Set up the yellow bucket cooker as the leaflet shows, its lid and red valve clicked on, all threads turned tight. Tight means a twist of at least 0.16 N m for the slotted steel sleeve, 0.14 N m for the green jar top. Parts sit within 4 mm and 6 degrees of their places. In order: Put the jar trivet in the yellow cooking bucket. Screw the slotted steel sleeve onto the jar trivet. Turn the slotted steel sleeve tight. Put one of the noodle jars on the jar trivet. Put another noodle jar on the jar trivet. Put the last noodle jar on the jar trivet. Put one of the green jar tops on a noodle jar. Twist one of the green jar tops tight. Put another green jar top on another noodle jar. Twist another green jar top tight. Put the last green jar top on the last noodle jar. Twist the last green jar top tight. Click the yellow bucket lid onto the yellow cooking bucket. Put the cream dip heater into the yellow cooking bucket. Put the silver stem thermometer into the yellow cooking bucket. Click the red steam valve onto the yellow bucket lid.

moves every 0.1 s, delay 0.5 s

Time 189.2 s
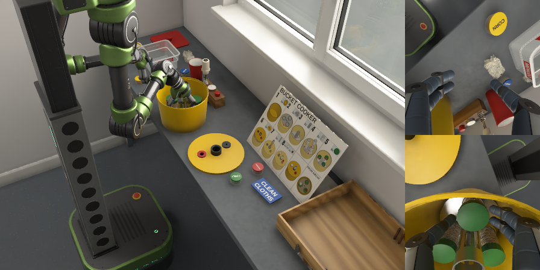C543 R473812626500600499401500488057t500462646i512537647m488537647e428758542 L432809691527594522522471593065t500541645i512460647m488460647e336747625

R500508500m500460485
R500515502500501499500i500459484m500459484
R500516502500508500500t500544477
R500516500500518500500t500545476i500460485m500460485
R500516499500529500500
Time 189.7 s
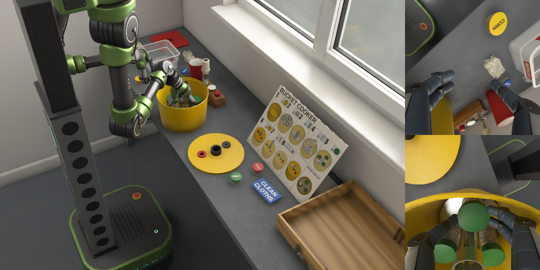C543 R473812626500600499401499488048t500468644i512533647m488534646e428758542 L432809691527594522522471593065t500541645i512460647m488460647e336747625

R499515500500536499500
R499510499499536499500
R499510499499531499500
R500510499499520499500
R500510500
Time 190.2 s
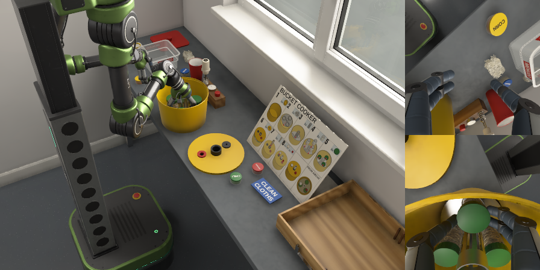C543 R473814626499600500400499501046t500469644i512532646m488532645e429758544 L431809691527594523522471593065t500541645i512460647m488460647e336746625

hold
hold
hold
R500505500t500526491i500479495m500479495
R500501500t500499500i500499500m500499500
